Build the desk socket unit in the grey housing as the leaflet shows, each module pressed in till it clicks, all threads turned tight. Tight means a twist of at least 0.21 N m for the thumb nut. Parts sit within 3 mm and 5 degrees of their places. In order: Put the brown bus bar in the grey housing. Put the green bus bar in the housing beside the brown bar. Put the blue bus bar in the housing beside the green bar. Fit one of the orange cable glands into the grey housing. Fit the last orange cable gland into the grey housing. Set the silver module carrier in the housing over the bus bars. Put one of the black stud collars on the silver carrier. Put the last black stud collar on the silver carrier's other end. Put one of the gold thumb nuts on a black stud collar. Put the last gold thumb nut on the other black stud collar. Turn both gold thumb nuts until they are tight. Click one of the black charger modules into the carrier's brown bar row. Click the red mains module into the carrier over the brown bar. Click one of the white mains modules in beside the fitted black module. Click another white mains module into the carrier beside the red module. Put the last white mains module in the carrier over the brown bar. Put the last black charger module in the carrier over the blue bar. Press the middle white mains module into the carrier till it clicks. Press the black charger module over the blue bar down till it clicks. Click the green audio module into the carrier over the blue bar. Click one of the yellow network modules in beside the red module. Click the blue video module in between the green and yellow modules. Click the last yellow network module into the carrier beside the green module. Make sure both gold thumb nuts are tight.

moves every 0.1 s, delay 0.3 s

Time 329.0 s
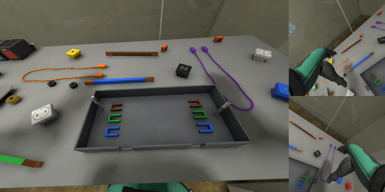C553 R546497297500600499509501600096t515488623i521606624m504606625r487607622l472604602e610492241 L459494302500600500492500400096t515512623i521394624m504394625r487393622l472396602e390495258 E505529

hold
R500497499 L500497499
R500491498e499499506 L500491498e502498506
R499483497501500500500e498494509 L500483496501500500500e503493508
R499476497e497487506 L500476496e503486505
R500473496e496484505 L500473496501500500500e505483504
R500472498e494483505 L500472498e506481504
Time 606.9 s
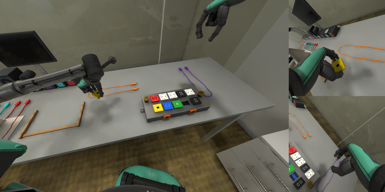C549 R561534361499600498446501584033t515523625i523571626m506571625r490540566l478539560e601519270 L438590338498600499584501447040t516481624i524426626m506426625r490457556l478459551e388545282 E512540

L567494495499514500500e547484535
L567494494499514500500e550477531
L568493494500515500500e552467526
L568492494500515500500e555460520
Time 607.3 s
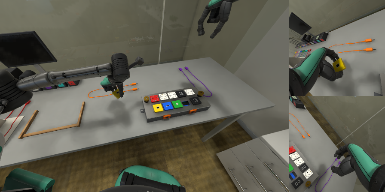C549 R562533362499600498446501584033t515523625i523571626m506571625r490540566l478539560e600519271 L466588336497600499572501431040t516481624i524426626m506426625r490457556l478459551e403542298 E512540

L567493494500514500500e557467514
R500500499 L567493495500514499500e556482509
L567494495499514499500e555493505
L568495495499514499500e555498501
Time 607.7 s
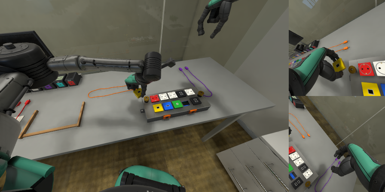C549 R561533362499600498446501584033t515523625i523571626m506571625r490540566l478539560e600519271 L494585334496600499556501417040t516481624i524426626m506426625r490457556l478459551e426530309 E512540

L568496494500514499500e554501497
L568501494500514499500e553504493
L564512494500514499500
L556522496501512499500e543524489
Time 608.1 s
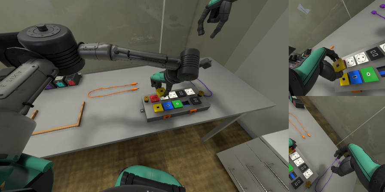C549 R561533362499600498446501584033t515523625i523571626m506571625r490540566l478539560e600519271 L521583332495600499540501408040t516481624i524426626m506426625r490457556l478459551e449524311 E512540

L536528497501508499500e529533491
L517528499e512532495
L503518500500501499500e501521499
L499508500
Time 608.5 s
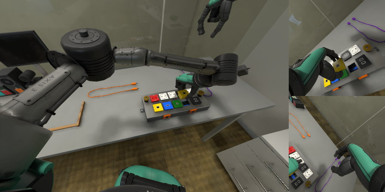C549 R561533362499600498446501584033t515523625i523571626m506571625r490540566l478539560e600519271 L547586330495600500522501402040t516481624i524426626m506426625r490457556l478459551e470528307 E512540

hold
hold
hold
hold
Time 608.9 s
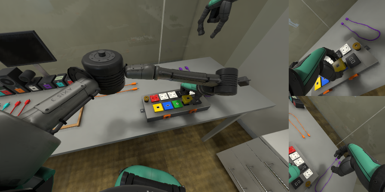C549 R561533362499600498446501584033t515523625i523571626m506571625r490540566l478539560e600519271 L552594329495600500518501402040t516481624i524426626m506426625r490457556l478459551e473537306 E512540

L499500499
L499499498
hold
L500499499
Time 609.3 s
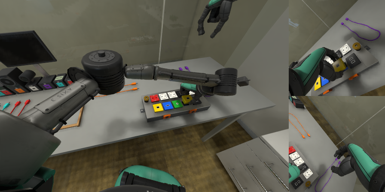C549 R561533362499600498446501584033t515523625i523571626m506571625r490540566l478539560e600519271 L552594329496600500518501402040t516481624i524426626m506426625r490457556l478459551e473537306 E512540

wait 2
L500503499
L501506499501499499500e500509499
L501508499e500513498
L500508499e500513498
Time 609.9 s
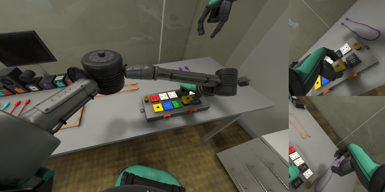C549 R561533362499600498446501584033t515523625i523571626m506571625r490540566l478539560e600519271 L552594329496600500519501402040t516481624i524426626m506426625r490457556l478459551e473537306 E512540

L500509499i498512497m500511497
L500509500
L500506500
hold
